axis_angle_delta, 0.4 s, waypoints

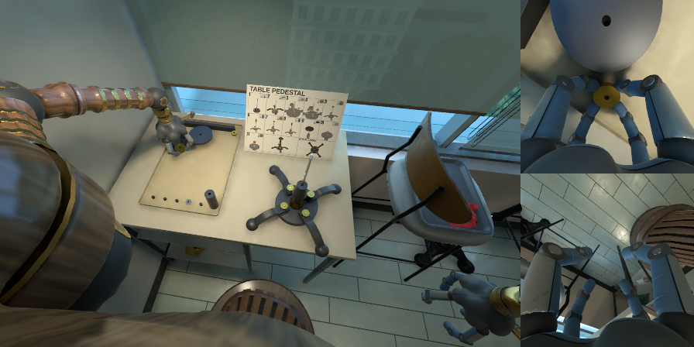R 304 -499 934, 0 0 -100, 0 100 0, 80, tips 0 -50 179, 50 0 179, 0 50 179, -50 0 179. L 634 603 882, 0 0 -100, 18 -98 0, 47, tips 0 32 179, 34 0 178, 0 -34 178, -32 0 178. Base. Camera 101 22 1703, 52 17 -84, 31 -95 0

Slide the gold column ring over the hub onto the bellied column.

right position: 0.0 0.0 0.0; rotation: 0.02 -1.00 0.02 0.1; gripper: 7.9; thumb: 0.0 0.0 0.0; index: 0.0 0.0 0.0; middle: 0.0 0.0 0.0; ring: 0.0 0.0 0.0
left position: 0.7 -2.2 4.5; rotation: 0.28 0.35 -0.89 0.6; gripper: 3.2; thumb: 0.0 -0.9 -0.4; index: -1.3 0.1 -0.6; middle: 0.0 1.1 -0.4; ring: 1.0 0.0 -0.5
base: 0.0 0.0 0.0
